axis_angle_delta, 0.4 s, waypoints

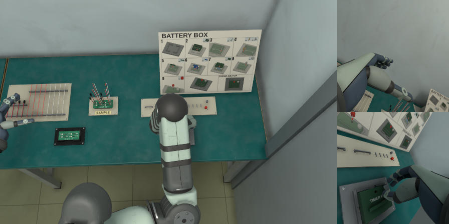R 412 -377 51, 1 0 -100, 29 -96 0, 20, tips 12 23 104, 20 56 105, 6 55 105, -8 34 56. L 525 148 388, 29 -95 -9, -95 -28 -13, 81, tips 13 10 103, 18 -89 104, 3 -89 105, -11 -90 102. Base. Camera -4 -146 1279, 38 -14 -92, -33 -94 0

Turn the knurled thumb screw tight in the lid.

right position: -0.1 0.0 -0.8; rotation: -0.37 0.76 0.54 0.9; gripper: 2.0; thumb: -0.1 0.0 0.0; index: 0.0 0.0 0.0; middle: 0.0 0.0 0.0; ring: 0.0 0.0 -0.1
left position: 0.0 0.0 0.0; rotation: 0.03 -1.00 0.04 0.1
base: 0.0 0.0 0.0
